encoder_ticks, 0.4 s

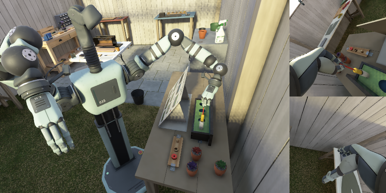R joints 162 26 53 79 76 -34 -43, 498 -210 1396, 0 0 -100, 100 0 0, 81, tips 13 -10 103, 18 89 104, 3 90 105, -11 90 102. L joints 152 48 -21 84 -25 -64 -93, 439 421 1100, 1 -8 -100, -28 96 -8, 0, tips 14 -31 105, 14 -44 106, 6 -37 57, -9 -35 50. Torso joints 824. Base. Camera 857 -151 1693, -71 37 -60, 53 84 -12
3886,2340,2654,2948,2918,1662,1564,81,13,-10,103,18,89,104,3,90,105,-11,90,102,3780,2593,1807,3009,1758,1315,990,0,14,-31,105,14,-44,106,6,-37,57,-9,-35,50,824,0,0,2048

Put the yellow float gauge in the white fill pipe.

3886,2340,2654,2948,2918,1662,1564,81,13,-10,103,18,89,104,3,90,105,-11,90,102,3769,2595,1808,3010,1756,1324,985,0,15,-35,103,15,-39,104,6,-37,57,-9,-35,50,824,0,0,2048
